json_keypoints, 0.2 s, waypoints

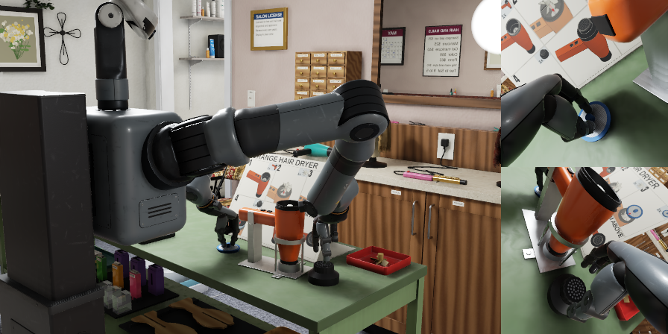R 541 -180 898, 2 -1 -100, 70 72 1, 71, tips 17 3 123, 28 90 125, 6 91 125, -13 40 66. L 553 178 847, 6 0 -100, -100 1 -6, 4, tips 17 -31 124, 25 -60 125, 6 -44 75, -13 -40 67. Base. Camera -611 -954 1373, 73 66 -18, 67 -75 0
{"right": {"points": [538.3, -179.2, 1018.3, 508.9, -212.9, 898.0, 572.5, -147.7, 898.7], "thumb": [16.7, 2.8, 123.4], "index": [27.5, 90.1, 125.1], "middle": [5.6, 90.5, 124.5], "ring": [-13.1, 40.3, 66.4]}, "left": {"points": [545.6, 178.1, 966.6, 540.5, 178.3, 846.1, 564.8, 178.0, 847.5], "thumb": [16.9, -31.2, 123.7], "index": [24.6, -59.8, 125.5], "middle": [5.6, -44.1, 74.9], "ring": [-13.1, -40.3, 66.6]}, "base": [0.0, 0.0, 0.000]}

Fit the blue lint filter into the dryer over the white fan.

{"right": {"points": [538.3, -179.2, 1018.3, 508.8, -213.0, 898.0, 572.6, -147.6, 898.7], "thumb": [16.8, 2.3, 123.4], "index": [27.4, 90.4, 125.1], "middle": [5.6, 90.8, 124.5], "ring": [-13.1, 40.3, 66.5]}, "left": {"points": [545.6, 178.1, 966.5, 542.7, 178.3, 846.2, 562.6, 178.0, 847.3], "thumb": [16.9, -35.6, 123.7], "index": [24.1, -55.4, 125.5], "middle": [5.6, -43.7, 74.6], "ring": [-13.1, -40.6, 66.5]}}
